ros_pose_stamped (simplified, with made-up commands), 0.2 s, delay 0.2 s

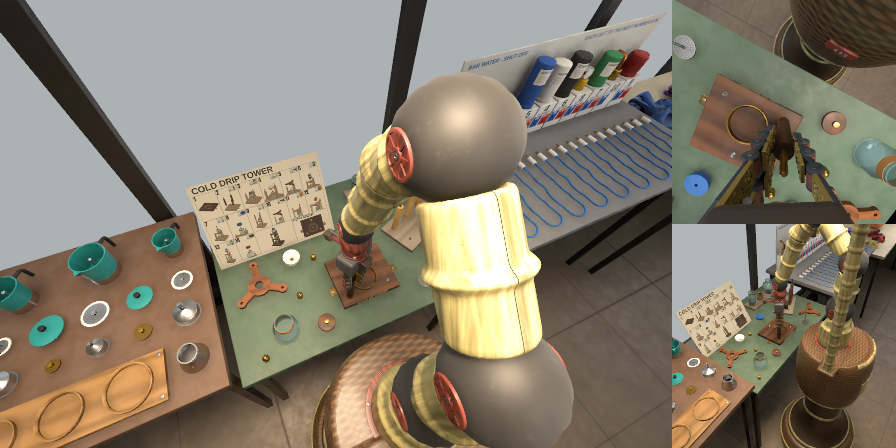R 375 -27 131, -1 0 -100, -50 87 0, 23. Base. Head -23 55. Camera 41 163 961, 53 -22 -82, -39 -92 0
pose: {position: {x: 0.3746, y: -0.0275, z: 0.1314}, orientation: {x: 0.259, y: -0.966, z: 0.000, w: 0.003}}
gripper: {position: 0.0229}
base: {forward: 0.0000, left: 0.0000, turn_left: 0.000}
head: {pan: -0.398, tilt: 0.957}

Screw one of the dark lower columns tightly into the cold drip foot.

pose: {position: {x: 0.3753, y: -0.0278, z: 0.1311}, orientation: {x: 0.257, y: -0.966, z: 0.002, w: 0.002}}
gripper: {position: 0.0361}
base: {forward: -0.0001, left: 0.0000, turn_left: 0.000}
